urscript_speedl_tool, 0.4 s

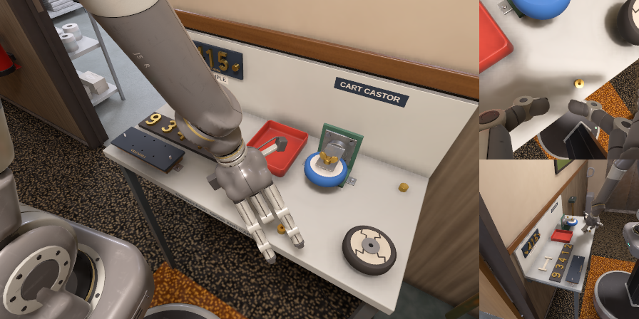R 30 538 376, 32 95 4, 32 -7 -94, 28, tips 0 -27 158, 30 124 157, 0 24 160, -30 125 157. Base. Camera 597, -3 72 69, 100 4 0

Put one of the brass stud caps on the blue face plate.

speedl(in_tool([0.008, 0.022, 0.015, -0.10, 0.16, 0.20]), a=5)
rq_move(209)
set_thumb([0.000, 0.000, 0.000])
set_index([0.000, 0.000, 0.000])
set_middle([0.000, 0.000, 0.000])
set_ring([0.000, 0.000, 0.000])
set_base([0.000, 0.000, 0.000])
